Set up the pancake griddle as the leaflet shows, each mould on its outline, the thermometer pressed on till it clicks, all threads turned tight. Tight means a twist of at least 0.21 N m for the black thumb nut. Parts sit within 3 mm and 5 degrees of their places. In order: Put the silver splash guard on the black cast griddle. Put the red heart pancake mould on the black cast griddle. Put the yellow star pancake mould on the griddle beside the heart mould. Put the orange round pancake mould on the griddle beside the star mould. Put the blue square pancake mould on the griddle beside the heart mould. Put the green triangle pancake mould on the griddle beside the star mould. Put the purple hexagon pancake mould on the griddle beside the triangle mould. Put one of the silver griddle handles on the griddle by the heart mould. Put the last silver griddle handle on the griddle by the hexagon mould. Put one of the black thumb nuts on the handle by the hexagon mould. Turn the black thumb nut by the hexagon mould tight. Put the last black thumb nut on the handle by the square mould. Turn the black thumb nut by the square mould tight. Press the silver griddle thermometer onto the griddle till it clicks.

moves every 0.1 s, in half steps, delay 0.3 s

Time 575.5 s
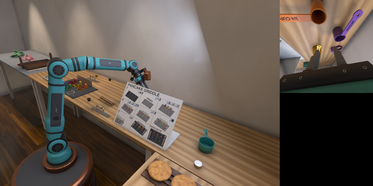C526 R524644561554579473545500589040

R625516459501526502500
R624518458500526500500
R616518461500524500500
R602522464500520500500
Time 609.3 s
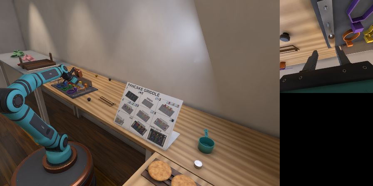C526 R372650588538581545424499565052

R560508437460498531500
R560516437460500530500
R557522440462500529500
R552530444465500526500
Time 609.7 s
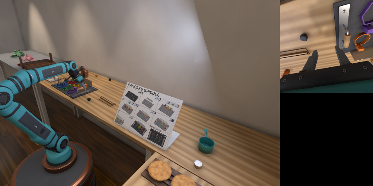C526 R382649577521594527423499564052

R543536454471500521500
R527544470480500514500
R513538484
R504524492
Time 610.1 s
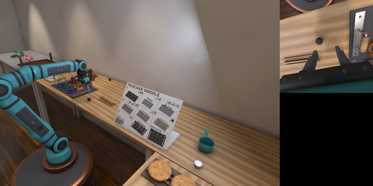C526 R391653568504600507423499563052

hold
hold
hold
R499520498500494500500
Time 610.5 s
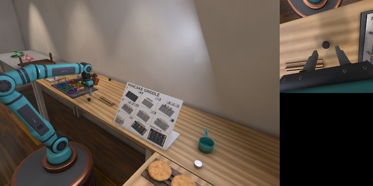C526 R393659565500600500423500563052

R499542498500488500500
R499558498500486500500
R499556498
R499544498
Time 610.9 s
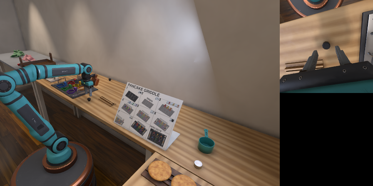C526 R393662565500600500421500561052

R499530498
R499516498
hold
hold
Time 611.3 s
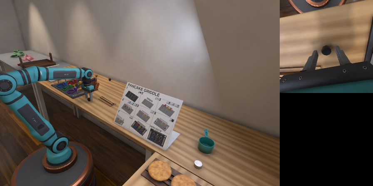C526 R393670565500600500419500558052

hold
R499498498500500500460
R499498498500500500460
R499500498500500500460
R499498498500500500471
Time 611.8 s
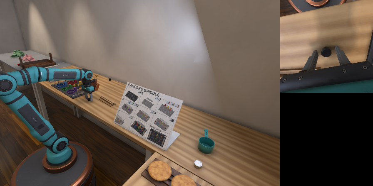C526 R393671565500600500419500558052

R499494498
R497474500500496500500
R494452502500492500500
R486444505500478500500
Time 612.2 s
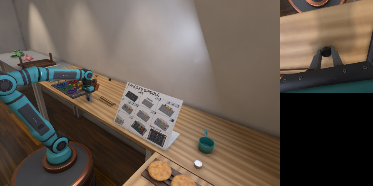C526 R393671565500600500419500558029

R480450506500466500500
R475462509500456500500
R473470509500454500500
R471476509500452500500
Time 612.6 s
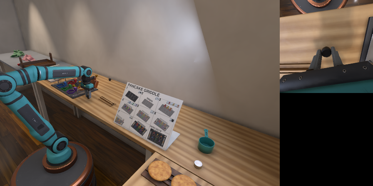C526 R392663566500600500413500549029

R471478509500452500500
R471480509501452502500
R471482509500452502500
R471484509500452502500
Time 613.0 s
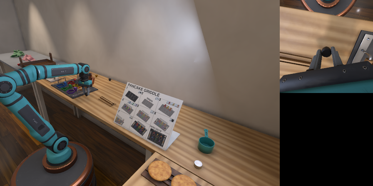C526 R387659567501600500403501523029

R471486511500452500500
R472488511500452500500
R471490511500452500500
R473492509502452500500
